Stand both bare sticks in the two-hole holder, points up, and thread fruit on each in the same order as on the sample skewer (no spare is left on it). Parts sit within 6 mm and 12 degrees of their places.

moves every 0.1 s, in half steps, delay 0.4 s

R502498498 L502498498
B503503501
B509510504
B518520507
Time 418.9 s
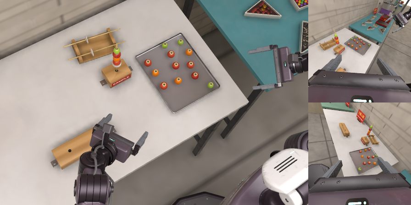C568 R608823414417556506485468594110e711808351 L506809357542554572588492454110e486801237

B527529511
B534537514
B538542516
B540544516
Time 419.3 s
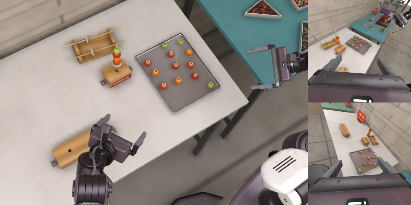C568 R603823414417556505485468593110e704808352 L502809355541555573589493455110e481801235

L506498497 B540544516
B538542515
B534537514
B527530511
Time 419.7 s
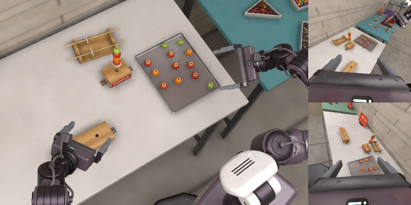C568 R566823411417556501479468592110e676808355 L468809347538554575591492460110e459801228

B520522508
B511513505
hold
hold
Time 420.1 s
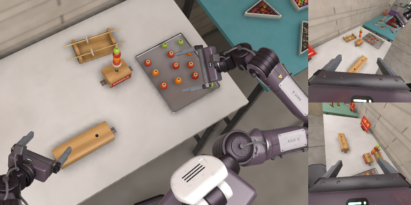C568 R542823408417556498476468592110e651808356 L446810341535554576593492463110e439801220

hold
hold
hold
hold
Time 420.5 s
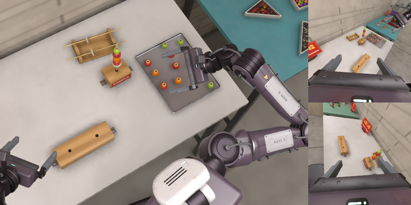C568 R538823407417556497475468591110e646808355 L443809339534554577593492464110e435801218

R499498496
hold
hold
hold
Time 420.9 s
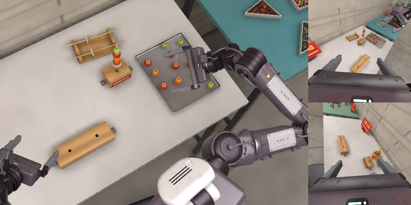C568 R537823407417556497475468591110e646808356 L442809339534555576593492464110e435801218

R491488511500500500460
R483478523500500500460
R482476527498502500460
R482480529494506499500
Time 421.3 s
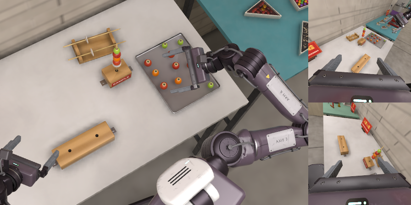C568 R538823407417556497475468591110e646808356 L443809339534555577593492464110e435801218

R478482531486514498460
R474484534480522499460
R473488538473528498460
R470494543469530498460
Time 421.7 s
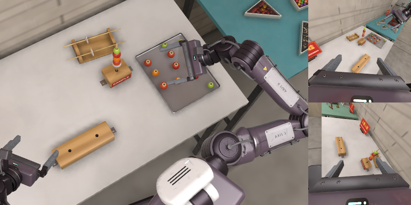C568 R533819413417556497477470593086e643805365 L442809339534555576593492464110e435801218

R468500543467532496500
R469504541465534497500
R471506536465536497500
R472510534465536497500
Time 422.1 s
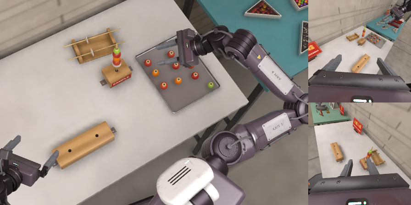C568 R527817422418558502496490599028e638803375 L443809339534555577593492464110e435801218

R474514532465536497500
R476516530465536497500
R478518527465534497500
R477520525465534497500
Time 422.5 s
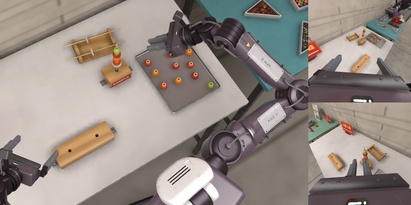C568 R519819433422562508526521594017e632801384 L443809339534555576593492464110e435801218

R477522525465536497500
R479522523465536497500
R481524521465534497500
R481526521465534497500
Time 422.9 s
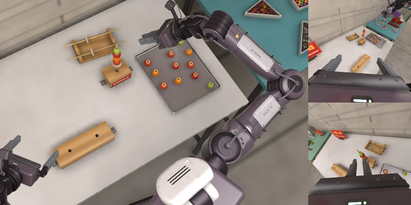C568 R515823439425566510547541578017e626799391 L442809339534555576593492464110e435801218

R481526521465536497500
R480526519465534497500
R480528517465534497500
R482530517465536497500
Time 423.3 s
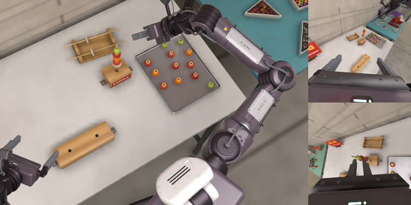C568 R510829444430570511565558549017e619799396 L443809339534555576593492464110e435801218

R482528517465536497500
R482528517465534497500
R482532515465534497500e462496517
R480532513465534497500
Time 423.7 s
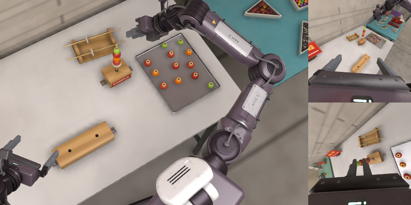C568 R505836449434575509575564513017e611799401 L442809339534555576593492464110e435801218

R480532515467534496500
R482536513465534497500
R482536513465534497500
R480538513465534497500
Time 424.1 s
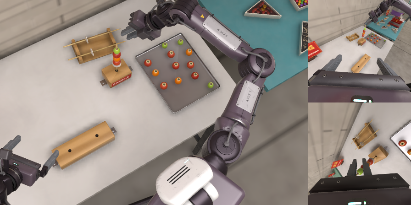C568 R501843453438578505575561475017e603799405 L443809339534555576593492464110e435801218

R478540513465534497500
R478544513465534497500
R477544511467534496500
R479544511469532496500
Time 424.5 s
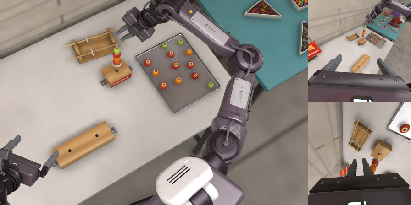C568 R496852457441581499565547441017e594800408 L442809339534555576593492464110e435801218

R481540509475524497500
R483534506484518498500
R482536504490510499500
R483538506496504501500
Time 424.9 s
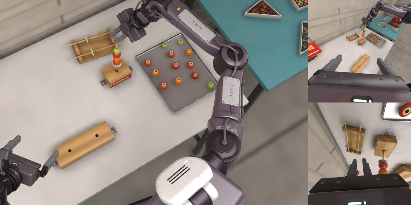C568 R491862460442581492547526416017e583803411 L442809339534555576593492464110e435801218

R484534504500502500500
R486524500
R492510497
hold
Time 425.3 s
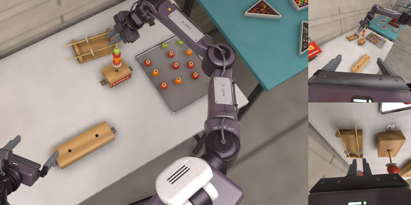C568 R486872462442581490540518410017e575807411 L442809339534555576593492464110e435801218

hold
hold
hold
hold
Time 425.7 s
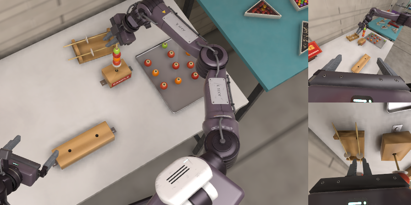C568 R484875463442581490540518410017e573808411 L442809339534555576593492464110e435801218

hold
R501496496
R503496494
hold
R501498496
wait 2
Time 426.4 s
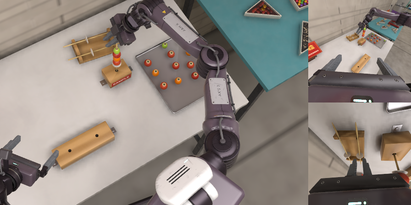C568 R485874462442581490540518410017e573808411 L442809339534555576593492464110e435801218

R498510498
R492524499
R486536498
R482540499
R481536497
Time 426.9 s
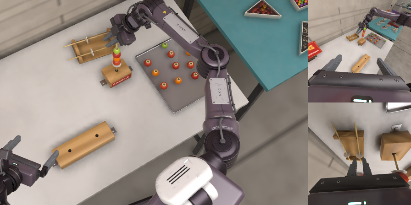C568 R484876462442581490540518410017e573808411 L443809339534555577593492464110e435801218

R481530497
R483526494
R483522492
R487518492e471506496
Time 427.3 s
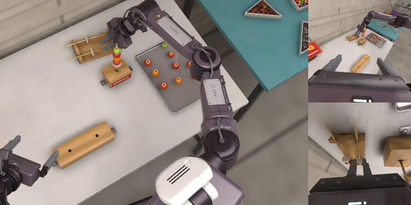C568 R480884463442581490540518410017e566812410 L442809339534555576593492464110e435801218

R491514495e475504495
R495506497e481502497
hold
hold
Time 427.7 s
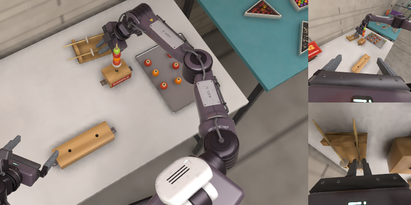C568 R476890462442581490540518410017e561814409 L442809339534555576593492464110e435801218

R503496495500500500483
hold
hold
hold
hold
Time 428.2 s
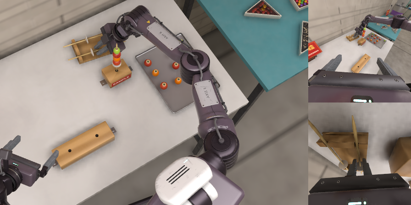C568 R476891462442581490540518410017e560814409 L442809339534555577593492464110e435801218

hold
hold
hold
R502480498
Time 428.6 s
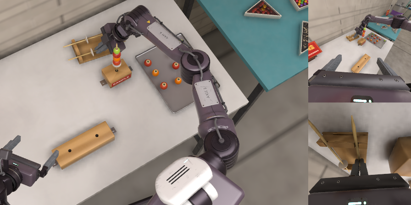C568 R476890462442581490540518410004e560814409 L442809339534555576593492464110e435801218

R502460498
R501446496
R497438490
R484430484
R473428478
R466434474
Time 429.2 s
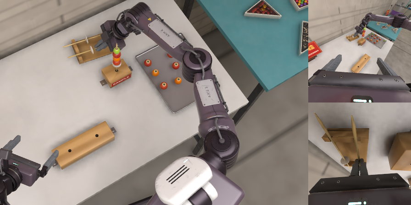C568 R475883462442581491540518410004e562811410 L442809339534555576593492464110e435801218

R466442474
R470452476505494503500
R477456477511488505500
R474452475519480507500
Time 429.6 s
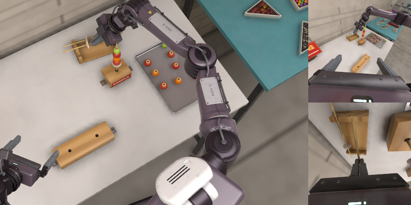C568 R469867458442581490540518410004e562805410 L442809339534555576593492464110e435801218

R468446470523474509500
R463442465528472510500
R463444463530470510500
R464444461530468512500
